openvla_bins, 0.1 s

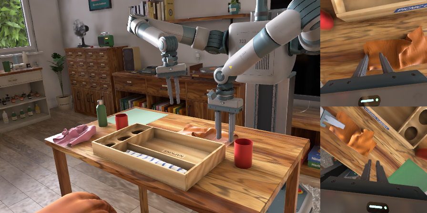R 69 -25 1236, 13 97 22, -98 8 20, 18. L 264 125 1089, 6 96 28, -77 -14 63, 42. Base. Camera 460, -6 -96 -28

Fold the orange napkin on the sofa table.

128 128 128 128 128 128 36 128 128 128 128 128 128 83 128 128 128
